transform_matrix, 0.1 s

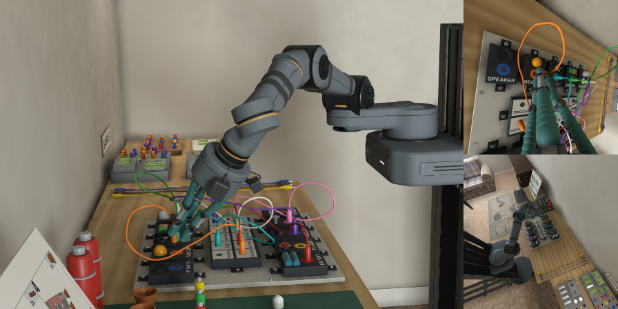R 637 332 78, 51 -30 -80, 69 -40 60, 15. Camera 596 1640 515, -5 -98 -21, -100 6 -3
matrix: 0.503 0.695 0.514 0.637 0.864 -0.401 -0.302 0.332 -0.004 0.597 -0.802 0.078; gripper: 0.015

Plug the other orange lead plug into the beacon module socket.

matrix: 0.503 0.690 0.521 0.637 0.864 -0.405 -0.298 0.333 0.005 0.600 -0.800 0.077; gripper: 0.000
